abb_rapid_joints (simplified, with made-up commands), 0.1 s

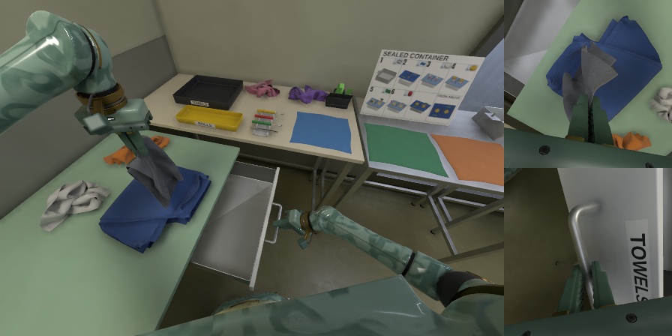R joints 6 39 -36 96 81 -44 47, 376 -158 710, 30 65 -70, 29 64 71, 12. L joints 91 40 -69 101 141 -139 112, 483 206 1081, 0 2 -100, 1 100 2, 3. Torso joints 339. Base. Head -10 50. Camera 141 -13 1371, 63 -11 -77, -17 -98 0
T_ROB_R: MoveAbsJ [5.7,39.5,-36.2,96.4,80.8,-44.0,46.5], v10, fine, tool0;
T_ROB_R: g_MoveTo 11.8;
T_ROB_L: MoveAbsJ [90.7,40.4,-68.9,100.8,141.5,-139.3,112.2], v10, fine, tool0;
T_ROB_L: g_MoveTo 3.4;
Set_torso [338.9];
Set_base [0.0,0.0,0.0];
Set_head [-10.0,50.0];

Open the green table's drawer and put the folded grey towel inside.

T_ROB_R: MoveAbsJ [5.1,40.3,-35.9,96.2,81.5,-43.6,45.4], v60, fine, tool0;
T_ROB_R: g_MoveTo 7.8;
T_ROB_L: MoveAbsJ [90.8,40.3,-68.9,100.7,141.5,-139.3,112.2], v10, fine, tool0;
T_ROB_L: g_MoveTo 4.7;
